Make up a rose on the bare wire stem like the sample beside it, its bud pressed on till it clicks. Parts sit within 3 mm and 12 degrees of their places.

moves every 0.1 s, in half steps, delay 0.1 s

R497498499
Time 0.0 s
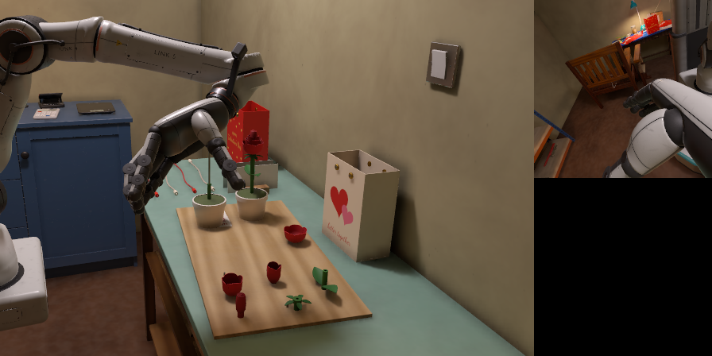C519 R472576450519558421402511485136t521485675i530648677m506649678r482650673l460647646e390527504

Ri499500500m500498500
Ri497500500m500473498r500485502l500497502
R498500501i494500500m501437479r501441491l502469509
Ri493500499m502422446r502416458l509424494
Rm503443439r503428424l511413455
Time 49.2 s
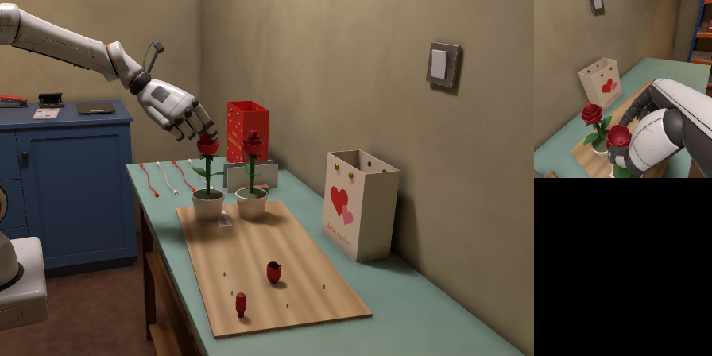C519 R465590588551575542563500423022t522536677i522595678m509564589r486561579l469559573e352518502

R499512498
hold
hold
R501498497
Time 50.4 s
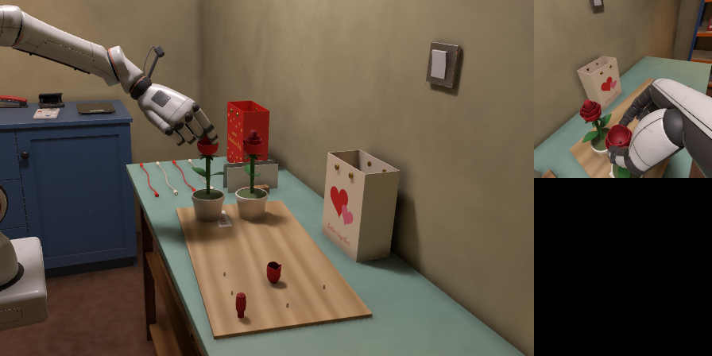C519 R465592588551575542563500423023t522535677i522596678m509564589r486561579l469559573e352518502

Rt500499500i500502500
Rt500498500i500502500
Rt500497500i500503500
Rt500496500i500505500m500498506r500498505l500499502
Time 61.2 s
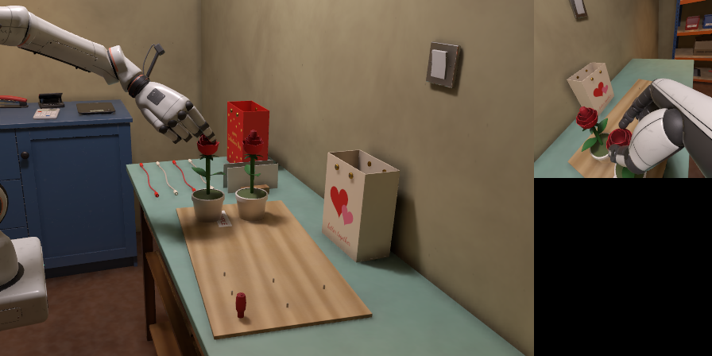C519 R464589588559572536552500415020t521538677i522594678m509563590r486560580l469559573e353518505

R458448450500504500500i500502500m500499511r500500508l501497508
R460456428500508500500i500501500m500500508r500499506l500499505
R476480411499514503500m500500506r500500505
R496506401499518503500m500500503l500500502
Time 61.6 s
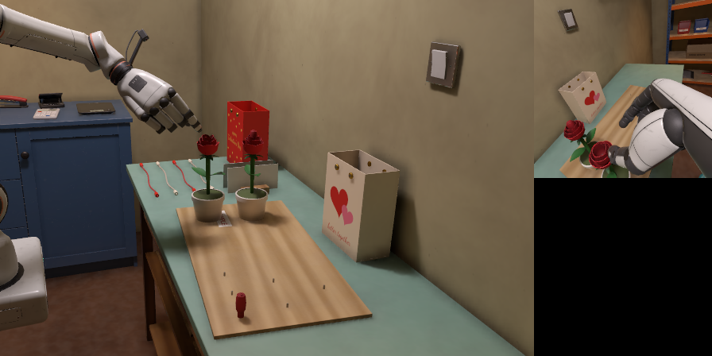C519 R456580573561572533547500412022t521536677i522597678m509561601r486559589l469556580e346519492

R511526400498520501500m500500503r500500503l501500502
R516536401498522501500m500501503r500500503l501500502
R521542401499524503500m500501503l501500502
R524546404499524503500r500499502l500500502
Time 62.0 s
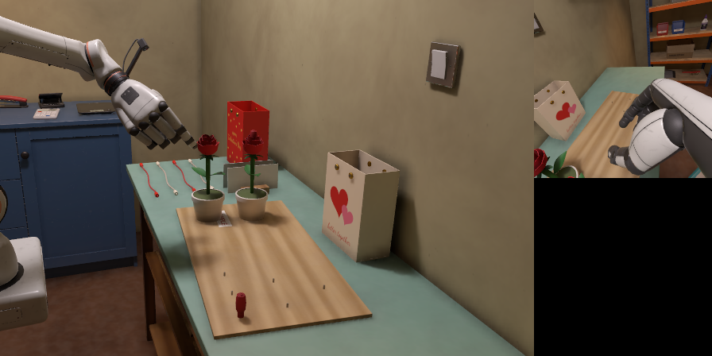C519 R458587551565573524533501406022t521536677i522597678m509561604r486559592l470556583e340520487

R528548406496526502500
R529550408496526502500r500499501
R530552410498526501500
R530552410498526501500
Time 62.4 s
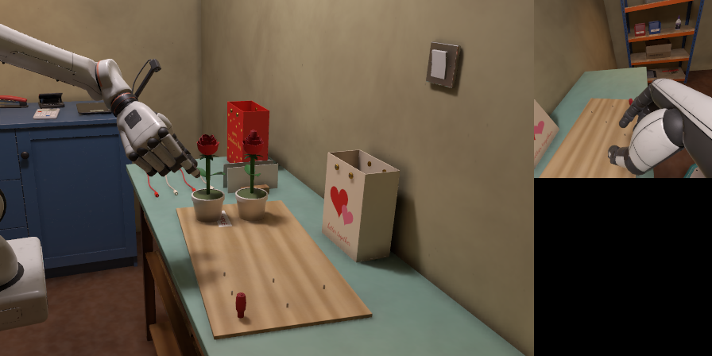C519 R464598531567573512516501401022t521536677i522597678m509562605r486558593l469556584e339520491

R530554410498526501500
R531554412498526501500
R530556410498526501500
R530554410498526501500
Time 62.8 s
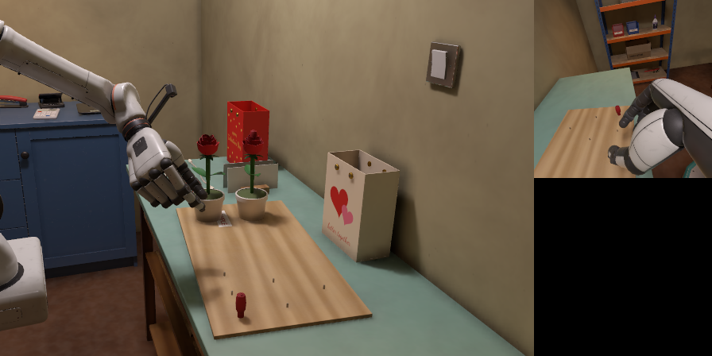C519 R471610511567574500498501400022t521536677i522597678m509562605r486558593l469556584e345518498

R528552411498526501500
R527552409498526501500
R524550408498526501500
R518544409497524499500
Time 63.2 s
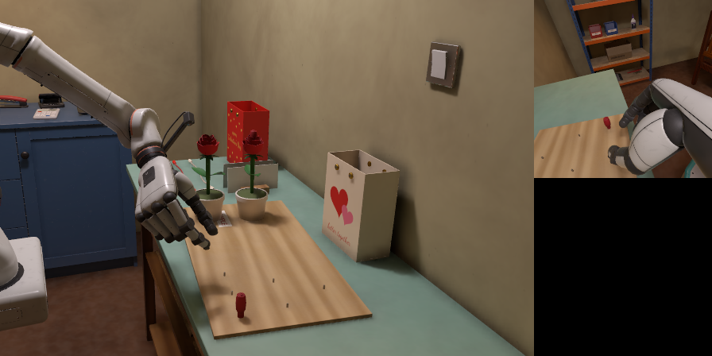C519 R476622490565575487480501402022t521536677i522597678m509562605r486558593l469556584e356518504

R509532423497520499500
R502520440500516500500
R499508467500510500500
R498502488
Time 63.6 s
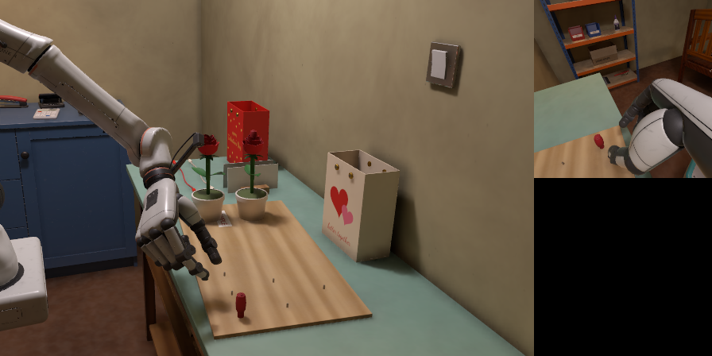C519 R477627477563575480470501405022t521536677i522597678m509562605r486558593l469556584e362519505

hold
hold
R517512493t500505500i500495500
R536526486
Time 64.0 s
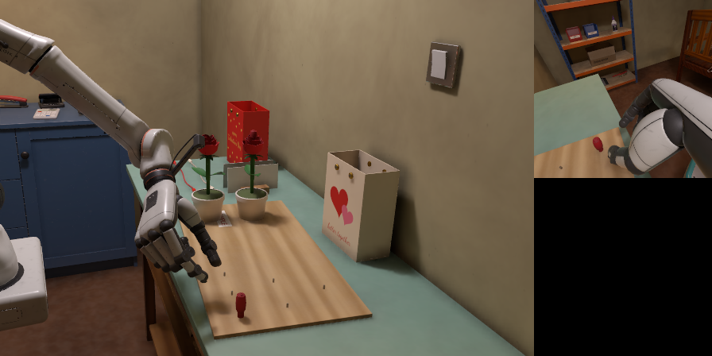C519 R478628476563575480469500405021t521536677i522596678m509562605r486558593l469556584e365519505

R549534481t500505500
R552534482t500503499i500496499l501500500
R543530487t500501500i500499500
R531522490t500502499i500496499
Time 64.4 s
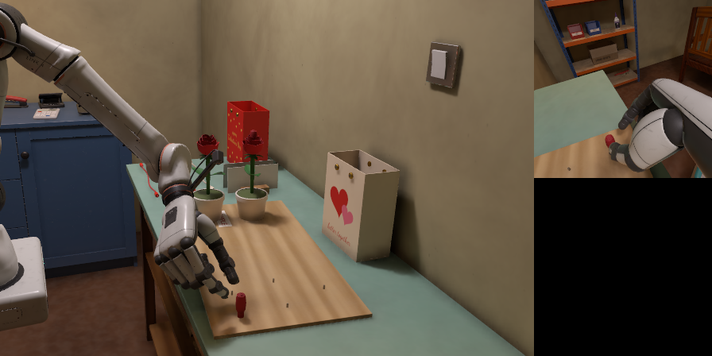C519 R489635473563575479469500405013t522542676i522591678m509562605r486558593l470556584e378522506

R523516492t499500500i499499500
R517510493t500503500i500496500
R509504495
Ri500496500
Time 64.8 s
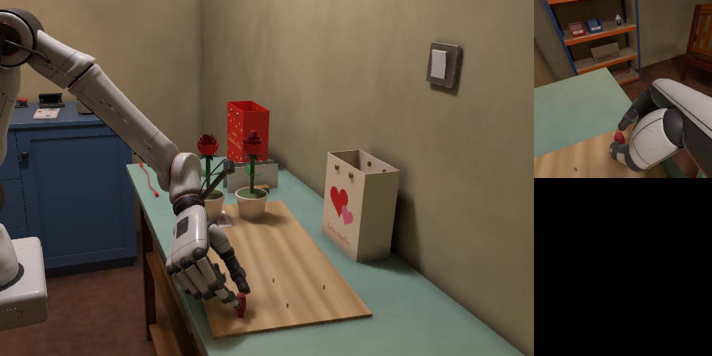C519 R493638471563575479469500405010t522544676i522588678m509562605r486558593l470556584e383524507

Rt500503500i500496500
Ri500496500
Rt500503500i501496500
Rt500503500i501495500
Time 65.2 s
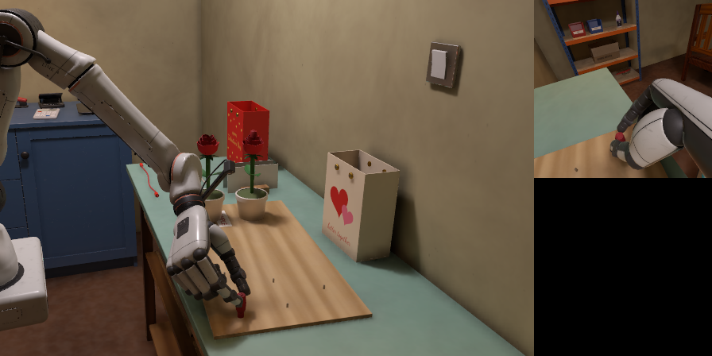C519 R493638471563575479469500405005t522547676i522584678m509562605r486558593l470556584e383524507

hold
Rt500501500i500499500
R497496499t500505499i500495498m500500498r500500498l500500499
R499482498t500510497i501491496m500499495r500500496l500500496
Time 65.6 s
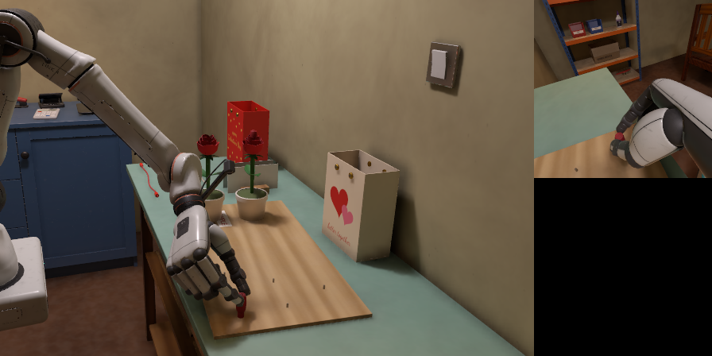C519 R493638471563575479469500405003t522547677i523582678m509562605r486558593l470556584e382524507

R500464500t501512496i502489496l501500496
R498444505500498500500t501513497i502489497m500500495r500500496l501501496
R493432513500494500500t501512497m500500495r500500496l501501497
R489422531500488500500r499500496l501501497
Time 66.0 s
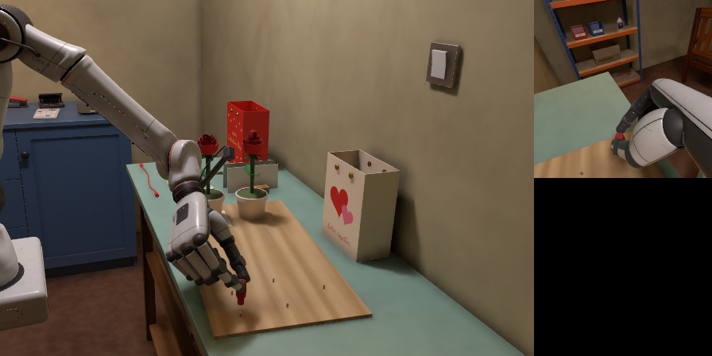C519 R492627473564575481471500404001t522549676i523581678m509562598r486557588l470557579e374521506

R485420549500484500500m500500496r499501496l500501497
R481426562500480500500m500500496r500501496l500501497
R479432572500478500500
R478442579500476500500m500500496r500501496l500501497
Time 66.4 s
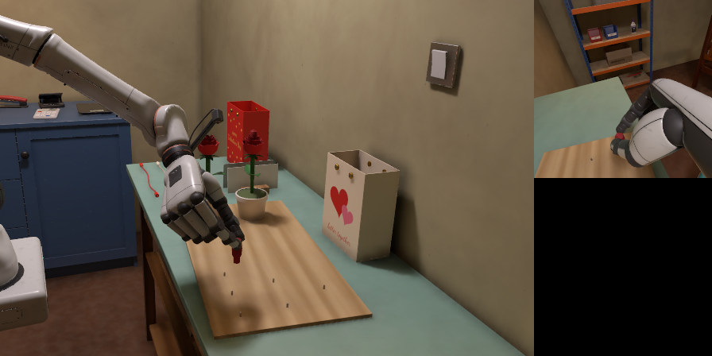C519 R489610486566575490485500401001t522549676i523581678m509562594r486558583l470558575e359518504

R478450584503476501500
R476456585503476501500m500501497r499501497l500501497
R477458586502474499500
R475460590502474499500m500502498r499502499
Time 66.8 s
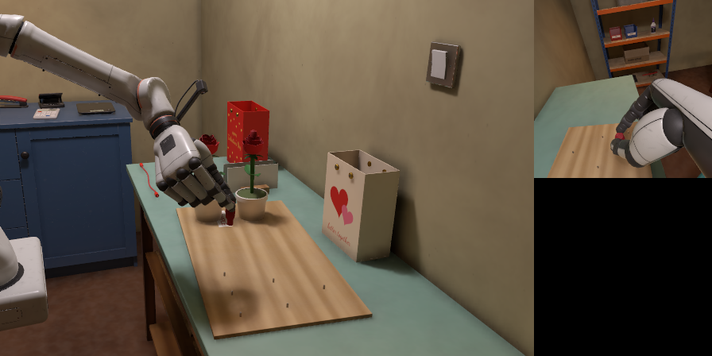C519 R484600506567575502503500400002t522549676i523581678m509563590r486559580l469559572e347518500

R477464589501474502500
R476466592501472502500
R478466591503472501500
R476466592503474501500
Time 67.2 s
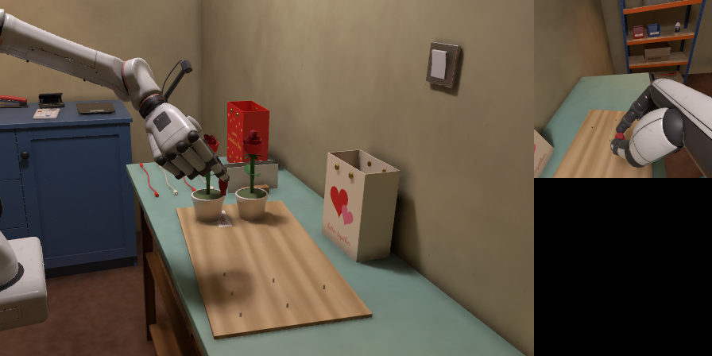C519 R479592527564575515522500402002t522549676i523581678m509564589r485560580l469559572e342519496

R476468592503474501500
R477470593502472499500
R478468591502472499500
R478468591503472501500
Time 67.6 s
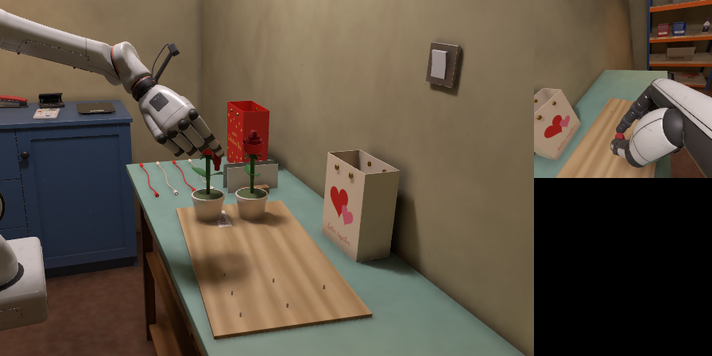C519 R474585548561575527540500408002t522549676i523581678m509564589r485560580l469559572e341519493

R478468593503472501500
R478466591503472501500
R479464585503474501500
R482468570503478501500
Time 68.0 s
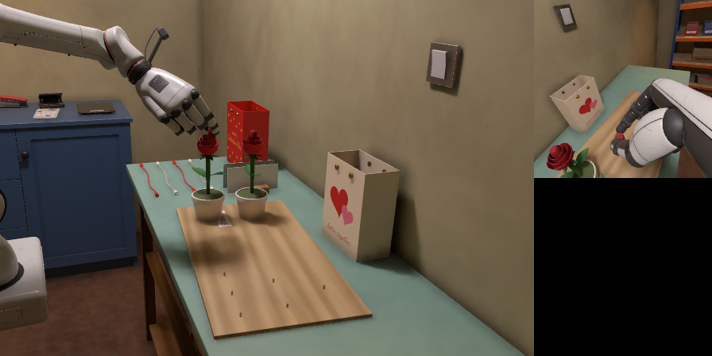C519 R469577568554575538557501418002t522549676i523581678m509564589r485560580l469559572e343519493

R488476551503482501500
R494486528
hold
hold
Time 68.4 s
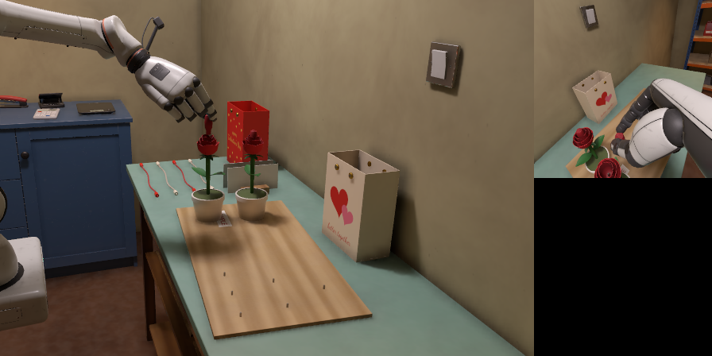C519 R468574576550575543563502422002t522549676i523581678m509564589r485560580l469559572e344519493

hold
hold
R495500525
R490502550
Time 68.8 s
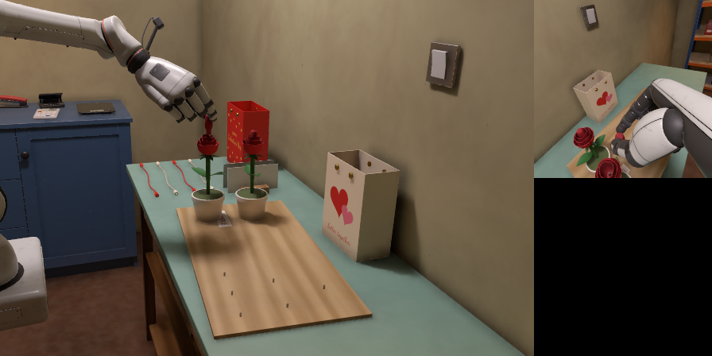C519 R467574578550575543563502423002t522549676i523581678m509564589r485560580l469559572e345519494

R489512557
R493520547
R496526527
R497528508
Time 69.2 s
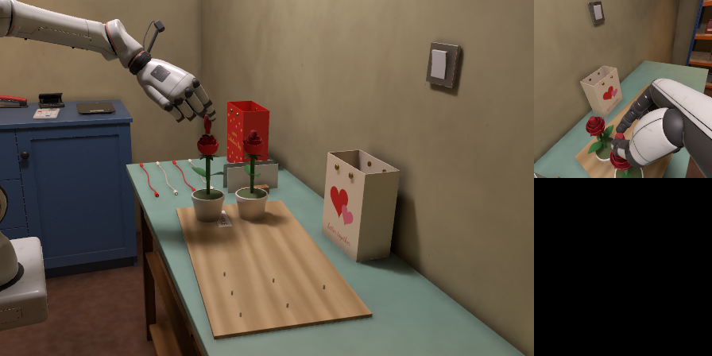C519 R466578588551575543563502422002t522549676i523581678m509564589r485560580l469559572e350518500

R497528499
R498522496
R501520497t502511497r500501499
R501518497
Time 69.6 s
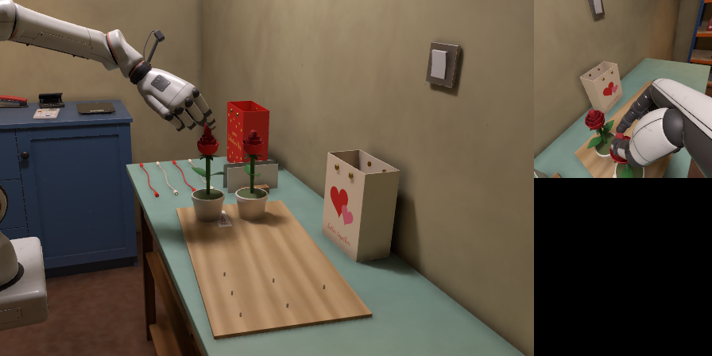C519 R466584588550575543563502423002t522549676i523581678m509564589r485560580l469559572e351518500

R499518498
R499516498
R499510498
hold
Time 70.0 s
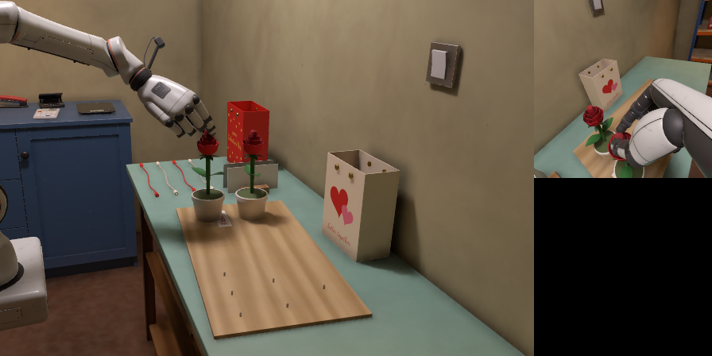C519 R466587588550575543563502423002t522549676i523581678m509564589r486561579l469559572e351518501

hold
hold
R499504498t503520493i503481492m500499501r500500501l501500501
R501508497t504531488i505470487
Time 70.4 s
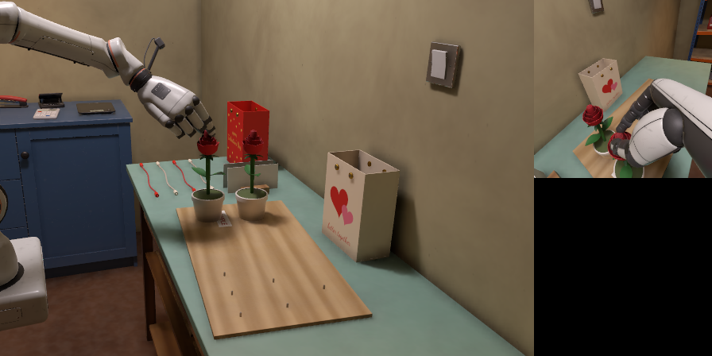C519 R466588588550575543563502423002t523549676i523581678m509564590r486561580l469559572e351518501

R502512499t504533487i505469486
R502516499t503533487i505468486m500500499r500500499
R500518500m500501499
R502520499
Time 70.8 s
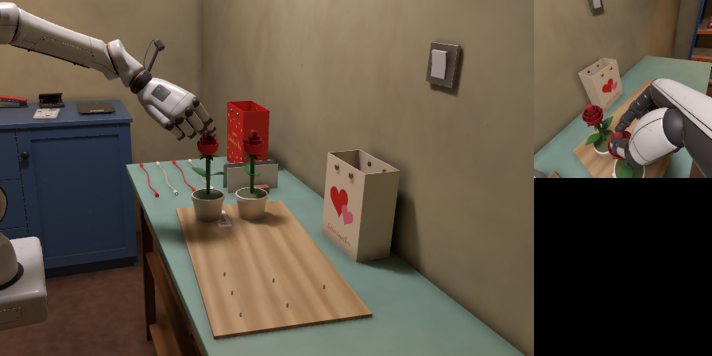C519 R466588588551574544563502423001t524550676i525581678m509564589r486561580l469559573e351518501

R502520499
hold
R500516500
R500508500
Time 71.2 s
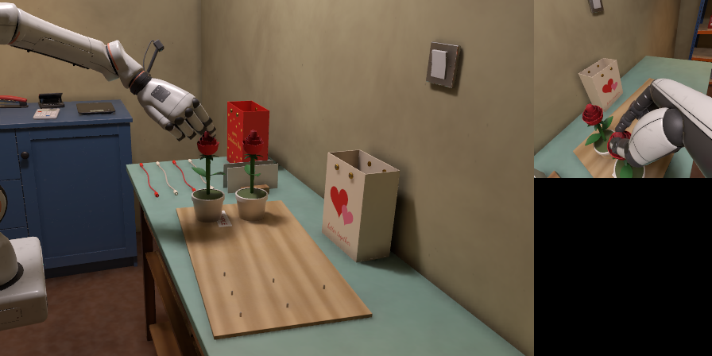C519 R465588588551574544563502423001t524550676i525580678m509564589r486561580l469559573e351518501

R502504499
R502498499
R501496497
R501494497
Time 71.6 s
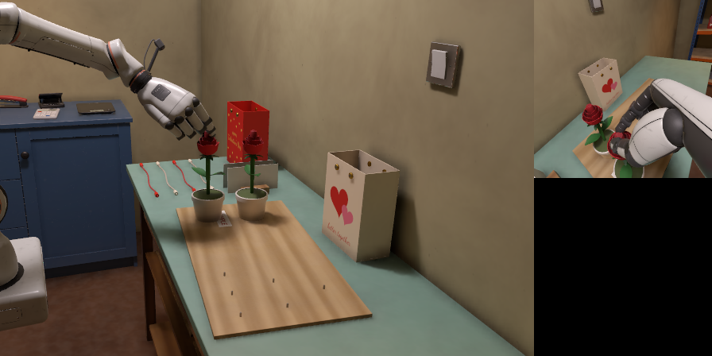C519 R466588588550575543563502423001t523550676i525580678m509564589r486561580l469559573e351518501

R499494498
hold
Ri504467485
hold
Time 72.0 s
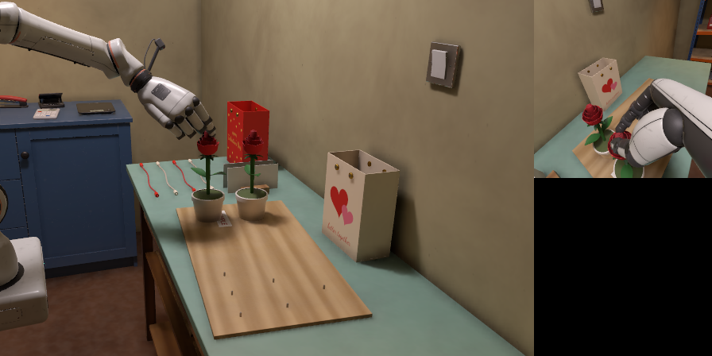C519 R466588588550575543563502423001t522550676i525581678m509564589r486561580l469559573e351518501

Rt503525491i503475489
Rt501509498i501491497
R499498498t500499500i500501500
Rt500499500i500501500
Rt500498500i500501500
